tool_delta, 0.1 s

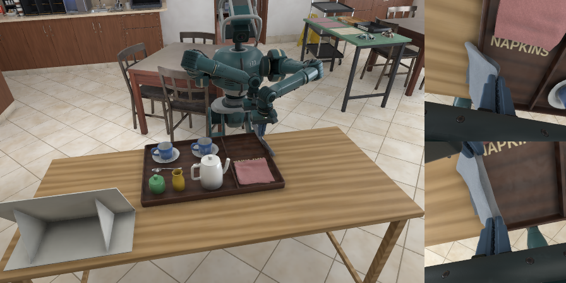R 185 722 1240, 5 99 -11, -99 4 -13, 2. L 203 724 1134, -5 99 12, -99 -3 -13, 3. Base. Camera 863, -2 56 83, 100 4 0

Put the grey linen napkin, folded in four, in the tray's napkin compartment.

R499515508503501500501 L501515509502500500501 B500500500
